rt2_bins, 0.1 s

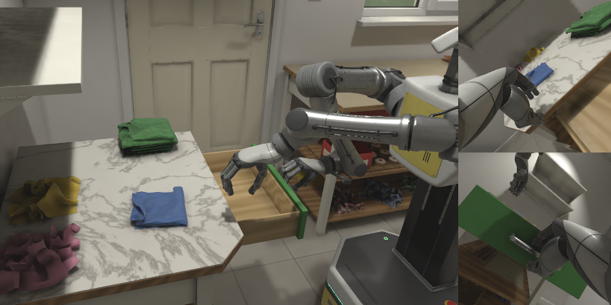R 529 -100 707, 72 0 -70, 70 0 72, 22, tips 15 32 134, 25 70 135, 7 70 135, -11 71 131. L 775 99 878, 17 -5 -98, -96 23 -18, 41, tips 14 -22 134, 25 -80 136, 7 -80 136, -12 -80 131. Base. Camera 1104 897 1457, -30 -82 -49, -95 32 5

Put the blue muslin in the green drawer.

0 128 128 128 128 128 128 187 128 128 128 128 129 128 128 129 128 128 129 128 128 128 128 128 128 128 153 128 128 128 128 128 128 128 128 128 128 128 128 128 128 128
